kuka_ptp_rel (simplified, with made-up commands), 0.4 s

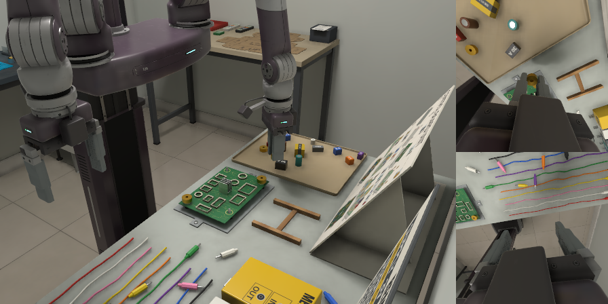R joints 45 13 35 103 0 29 -46, 299 -428 243, 0 1 -100, 0 -100 -1, 94. L joints -19 46 30 90 0 13 67, 417 63 89, 1 0 -100, 74 -67 1, 22. Torso joints 831. Base. Camera 833 -739 606, -50 71 -50, 82 57 -2

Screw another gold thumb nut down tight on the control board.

R: PTP_REL {A1 -0.08, A2 0.03, A3 -0.01, A4 -0.03, A5 -0.04, A6 0.03, A7 0.12}
L: PTP_REL {A1 -10.82, A2 -6.28, A3 4.69, A4 11.74, A5 0.36, A6 -10.26, A7 55.83}
L: GRIP(0.3)
